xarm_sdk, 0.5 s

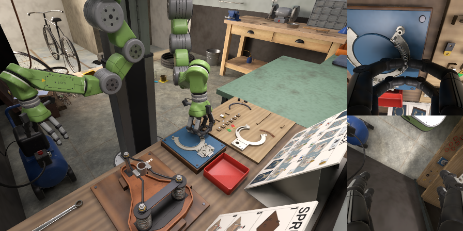R 69 -525 845, 0 0 -100, 87 50 0, 126, tips 18 -74 147, 18 74 147, -18 74 147, -18 -74 147. L 484 -60 844, 23 -5 -97, 3 100 -4, 4, tips 18 11 130, 18 -9 130, -18 -6 130, -18 6 130. Base. Camera 838 -564 1365, -59 57 -58, 69 72 1
right.set_servo_cartesian([69.2, -524.9, 844.7, -180.0, -0.2, 120.0])
right.set_gripper_position(850)
right.move_thumb(18.4, -73.8, 146.7)
right.move_index(18.4, 73.7, 146.7)
right.move_middle(-18.4, 73.7, 146.7)
right.move_ring(-18.4, -73.7, 146.7)
left.set_servo_cartesian([484.3, -59.5, 844.1, -177.5, 13.1, 179.1])
left.set_gripper_position(27)
left.move_thumb(18.4, 10.9, 130.2)
left.move_index(18.4, -9.2, 130.5)
left.move_middle(-18.4, -6.0, 129.6)
left.move_ring(-18.4, 6.4, 129.7)
base.move(0.0, 0.0, 0.0)

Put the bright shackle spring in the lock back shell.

right.set_servo_cartesian([69.2, -524.8, 844.7, -179.9, -0.2, 120.0])
left.set_servo_cartesian([484.7, -59.8, 838.3, -177.5, 13.2, 179.2])
left.set_gripper_position(0)
left.move_thumb(18.4, 7.7, 128.5)
left.move_index(18.4, -3.8, 127.9)
left.move_middle(-18.4, -2.6, 127.3)
left.move_ring(-18.4, 3.0, 128.0)
base.move(0.0, 0.1, 0.0)
